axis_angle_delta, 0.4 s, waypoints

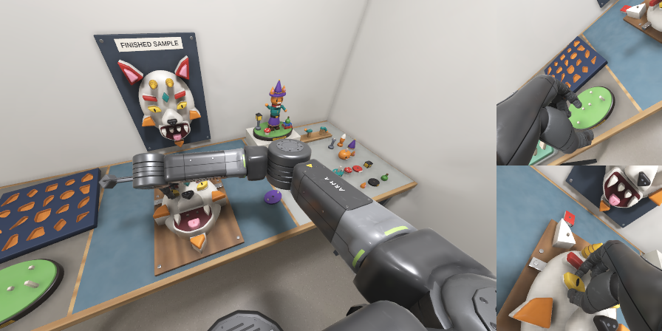R 525 72 83, 1 -1 -100, 99 -11 1, 9, tips 15 30 124, 15 64 125, 7 45 63, -10 43 56, -22 42 51. L 274 419 224, 0 0 -100, -100 0 0, 24, tips 15 -20 124, 15 -74 125, 6 -44 74, -10 -40 66, -21 -39 59. Base. Camera 90 -27 549, 69 -27 -68, -35 -94 2

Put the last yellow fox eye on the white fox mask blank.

right position: 0.0 0.0 0.0; gripper: 1.0; thumb: 0.0 -0.1 0.0; index: 0.0 0.1 0.0; middle: 0.0 -0.1 0.1; ring: 0.0 0.0 0.0; little: 0.0 0.0 0.0
left position: 0.0 0.0 0.0; rotation: 0.80 0.56 0.21 0.2; thumb: 0.0 0.0 0.0; index: 0.0 0.0 0.0; middle: 0.0 0.0 0.1; ring: 0.0 0.0 -0.1; little: 0.0 0.0 0.0
base: 0.0 0.0 0.0
